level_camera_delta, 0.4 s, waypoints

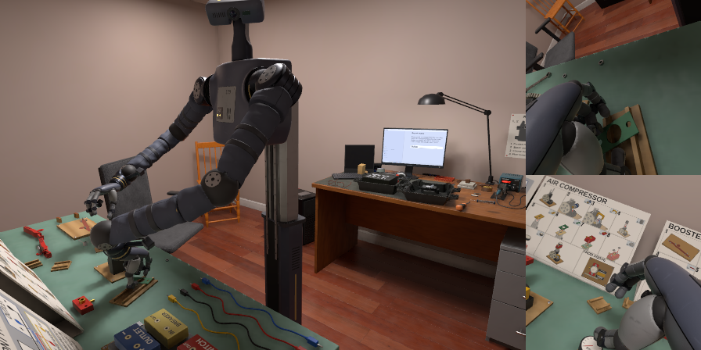R -594 400 1117, 5 81 -58, -52 -47 -71, 46, tips 15 16 124, 24 77 126, 7 77 126, -10 40 66, -21 39 60. L -371 524 860, 0 100 0, -14 0 -99, 26, tips 16 -18 106, 16 -76 107, 6 -44 74, -10 -40 66, -21 -39 59. Base. Camera 1383, 0 23 97, 100 2 0

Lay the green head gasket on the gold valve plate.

R500500500500500500501t500500500i500500500m500501500r500500500l500500500 L500500500500500500491t501495500i501508501m500500500r500500500l500500500 B500500500
